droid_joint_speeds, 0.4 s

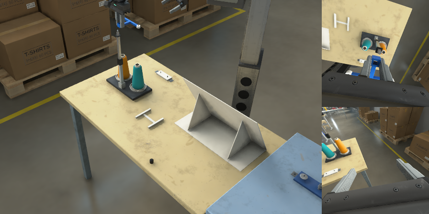R joints 6 61 -51 111 4 -5 -141, 462 -278 252, 69 58 -42, 67 -73 10, 110. L joints 106 41 -116 103 -72 7 32, 523 317 405, 2 -1 -100, 87 -49 2, 21. Torso joints 940. Camera -158 1782 1211, 23 -73 -64, -95 -31 1

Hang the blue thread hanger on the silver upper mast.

[0.00, 0.00, 0.00, -0.01, 0.00, 0.01, 0.00, 0.00, -0.06, -0.05, -0.01, -0.14, 0.01, 0.02, -0.01, 0.89, 0.000]
